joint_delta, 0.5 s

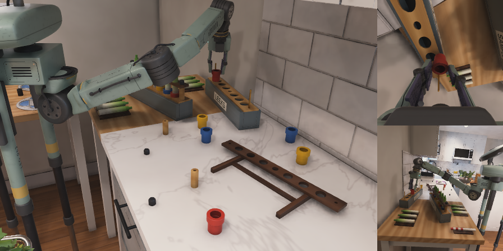R joints 15 111 -76 66 -66 95 -29, 768 286 151, 0 30 -95, -100 3 1, 37. Torso joints 611. Base. Camera 606 -991 512, 3 90 -44, 100 -3 1

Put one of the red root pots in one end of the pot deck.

R394496463388473494476495 B500500500
